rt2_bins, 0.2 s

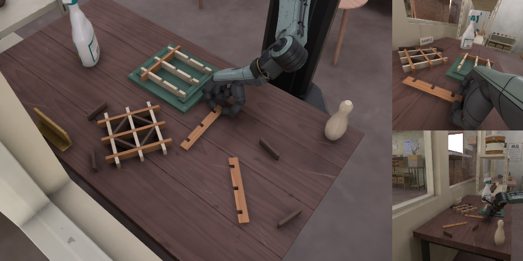R 578 -1 3, 41 -6 -91, -11 -99 1, 9, tips 23 36 129, 24 74 131, 8 54 76, -13 51 68. Base. Camera 1151 296 777, -50 -33 -80, -52 85 -2

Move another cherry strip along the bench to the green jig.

0 120 123 127 128 128 125 255 128 128 128 128 128 128 128 128 128 128 128 128 128 128 128
